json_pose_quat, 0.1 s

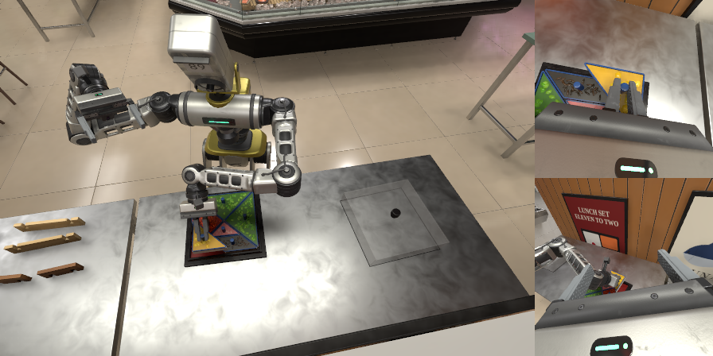R 342 -193 1307, 72 64 -26, 69 -70 20, 110. L 481 -7 978, 68 13 -72, 19 -98 0, 13. Base. Camera 800 246 1782, -58 -6 -81, -9 100 -1
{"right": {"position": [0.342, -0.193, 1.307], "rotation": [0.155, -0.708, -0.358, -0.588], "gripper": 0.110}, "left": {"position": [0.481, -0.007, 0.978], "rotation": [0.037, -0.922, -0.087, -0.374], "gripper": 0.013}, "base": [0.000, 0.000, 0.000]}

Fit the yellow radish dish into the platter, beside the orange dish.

{"right": {"position": [0.341, -0.193, 1.307]}, "left": {"position": [0.478, -0.028, 0.961], "rotation": [0.033, -0.923, -0.083, -0.375], "gripper": 0.000}}
